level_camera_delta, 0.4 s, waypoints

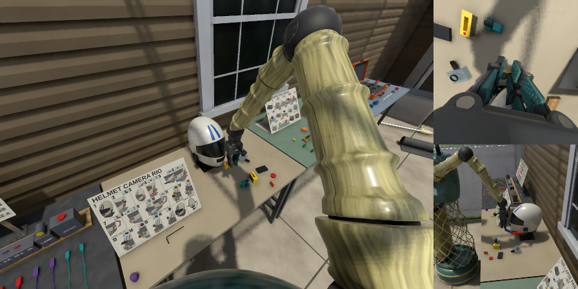R 90 702 677, 0 100 1, -92 1 -39, 16. Base. Head -15 40. Camera 1684, 0 64 77, 100 0 0

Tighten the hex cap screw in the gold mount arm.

R502501501500483500501 B500500500
